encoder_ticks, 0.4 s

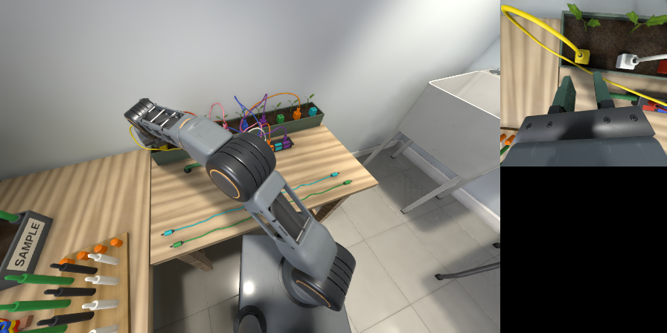R joints -54 40 63 -12 48 24, 469 517 162, 41 31 -86, 59 -81 -1, 32. Torso joints 343. Base. Head 1 53. Camera 14 168 603, 60 1 -80, 2 -100 0
1431,2507,2759,1913,2595,2323,32,343,0,0,2048,2059,2650

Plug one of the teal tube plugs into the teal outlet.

1429,2363,2870,1927,2732,2216,32,343,0,0,2048,2059,2650
